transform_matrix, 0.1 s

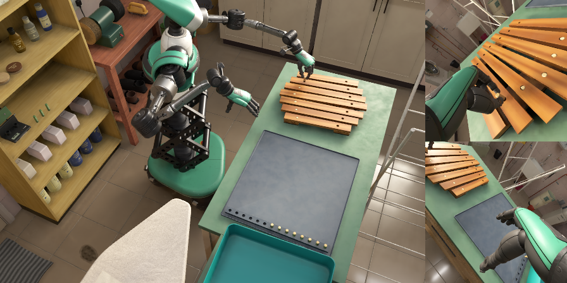R 346 -398 270, 0 0 -100, 100 0 0, 96, tips 15 -12 123, 21 106 124, 4 106 125, -12 107 122, -28 104 102. L 672 45 65, 6 -10 -99, -82 56 -10, 0, tips 15 -37 124, 16 -60 126, 6 -44 71, -10 -40 63, -21 -39 57. Base. Camera 355 -1529 1449, -8 63 -77, 100 5 -6
right matrix: 0.001 1.000 -0.002 0.346 1.000 -0.001 0.000 -0.398 0.000 -0.002 -1.000 0.270; gripper: 0.096; thumb: 0.015 -0.012 0.123; index: 0.021 0.106 0.124; middle: 0.004 0.106 0.125; ring: -0.012 0.107 0.122; little: -0.028 0.104 0.102
left matrix: -0.563 -0.825 0.056 0.672 -0.825 0.556 -0.102 0.045 0.053 -0.104 -0.993 0.065; gripper: 0.000; thumb: 0.015 -0.037 0.124; index: 0.016 -0.060 0.126; middle: 0.006 -0.044 0.071; ring: -0.010 -0.040 0.063; little: -0.021 -0.039 0.057
base: 0.000 0.000 0.000

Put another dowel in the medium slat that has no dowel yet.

right matrix: 0.001 1.000 -0.001 0.346 1.000 -0.001 0.000 -0.398 0.000 -0.001 -1.000 0.270; ring: -0.013 0.107 0.122
left matrix: -0.562 -0.825 0.057 0.672 -0.825 0.555 -0.102 0.045 0.052 -0.105 -0.993 0.058; thumb: 0.015 -0.040 0.124; index: 0.016 -0.057 0.125; middle: 0.006 -0.044 0.070; ring: -0.010 -0.041 0.063
